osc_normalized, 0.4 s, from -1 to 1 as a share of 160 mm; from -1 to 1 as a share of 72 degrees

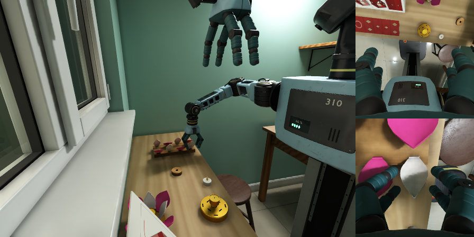R 304 -500 59, 0 -1 -100, -100 8 0, 50, tips 19 -33 131, 19 33 131, -19 34 131, -19 -33 131. L 411 -28 512, 0 0 -100, 0 -100 0, 112, tips 19 66 131, 19 -66 131, -19 -66 131, -19 66 131. Base. Camera 631 314 498, -27 -92 -30, -96 29 -3

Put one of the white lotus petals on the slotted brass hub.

[0.000, 0.000, 0.000, 0.000, 0.000, 0.000, 0.51, 0.000, 0.065, -0.002, 0.000, -0.069, -0.002, 0.000, -0.067, -0.002, 0.000, 0.062, -0.002, 0.000, 0.000, 0.000, 0.000, 0.000, 0.000, -1.00, 0.000, 0.000, 0.000, 0.000, 0.000, 0.000, 0.000, 0.000, 0.000, 0.000, 0.000, 0.000, 0.000, 0.000, 0.000]
